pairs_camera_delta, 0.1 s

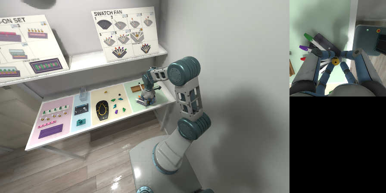R 30 46 849, 1 65 76, -40 70 -59, 31, tips 0 -25 157, 25 0 158, 0 24 157, -28 0 158. Base. Camera 725, 0 -64 -77

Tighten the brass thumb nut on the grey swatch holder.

position x=-8 y=-3 z=+2 rotation rx=+0.5 ry=-19.3 rz=-22.3 grip=-2 thumb thumb_x=+0 thumb_y=+2 thumb_z=+0 index index_x=-3 index_y=+0 index_z=+0 middle middle_x=+0 middle_y=-2 middle_z=+0 ring ring_x=+3 ring_y=+0 ring_z=-1 | base forward=+0 left=+0 turn_left=-0.2
